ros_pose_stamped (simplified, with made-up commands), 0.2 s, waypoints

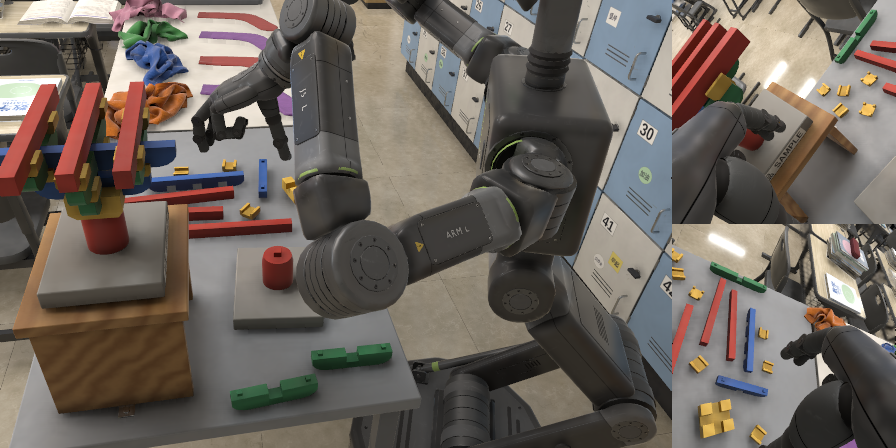R 415 -144 1170, 0 0 -100, 100 3 0, 96, tips 15 -10 124, 24 101 126, 6 105 125, -10 40 67, -21 39 60. L 442 245 1160, 0 0 -100, -100 0 0, 96, tips 15 12 123, 24 -105 124, 6 -106 125, -10 -40 66, -21 -39 59. Base. Camera 187 936 1571, 13 -79 -60, -98 -20 5
right_pose: {position: {x: 0.4147, y: -0.1443, z: 1.1703}, orientation: {x: -0.698, y: -0.716, z: 0.001, w: 0.001}}
right_gripper: {position: 0.0960}
right_thumb: {thumb_x: 0.0153, thumb_y: -0.0096, thumb_z: 0.1238}
right_index: {index_x: 0.0238, index_y: 0.1013, index_z: 0.1255}
right_middle: {middle_x: 0.0060, middle_y: 0.1047, middle_z: 0.1255}
right_ring: {ring_x: -0.0099, ring_y: 0.0401, ring_z: 0.0666}
right_little: {little_x: -0.0212, little_y: 0.0393, little_z: 0.0598}
left_pose: {position: {x: 0.4416, y: 0.2448, z: 1.1600}, orientation: {x: -0.707, y: 0.707, z: 0.002, w: 0.001}}
left_gripper: {position: 0.0960}
left_thumb: {thumb_x: 0.0151, thumb_y: 0.0123, thumb_z: 0.1230}
left_index: {index_x: 0.0239, index_y: -0.1054, index_z: 0.1244}
left_middle: {middle_x: 0.0061, middle_y: -0.1062, middle_z: 0.1253}
left_ring: {ring_x: -0.0100, ring_y: -0.0402, ring_z: 0.0664}
left_little: {little_x: -0.0213, little_y: -0.0391, little_z: 0.0593}
base: {forward: 0.0000, left: 0.0000, turn_left: 0.000}

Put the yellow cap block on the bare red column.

right_pose: {position: {x: 0.4202, y: -0.1483, z: 1.1333}, orientation: {x: -0.666, y: -0.746, z: 0.001, w: 0.001}}
right_gripper: {position: 0.0951}
right_thumb: {thumb_x: 0.0152, thumb_y: -0.0087, thumb_z: 0.1245}
right_index: {index_x: 0.0238, index_y: 0.1012, index_z: 0.1252}
right_middle: {middle_x: 0.0060, middle_y: 0.1022, middle_z: 0.1253}
right_ring: {ring_x: -0.0099, ring_y: 0.0395, ring_z: 0.0656}
right_little: {little_x: -0.0210, little_y: 0.0394, little_z: 0.0598}
left_pose: {position: {x: 0.4414, y: 0.2444, z: 1.1601}, orientation: {x: -0.707, y: 0.707, z: 0.002, w: 0.001}}
left_thumb: {thumb_x: 0.0151, thumb_y: 0.0120, thumb_z: 0.1231}
left_index: {index_x: 0.0231, index_y: -0.1057, index_z: 0.1242}
left_ring: {ring_x: -0.0100, ring_y: -0.0403, ring_z: 0.0662}
left_little: {little_x: -0.0206, little_y: -0.0384, little_z: 0.0601}
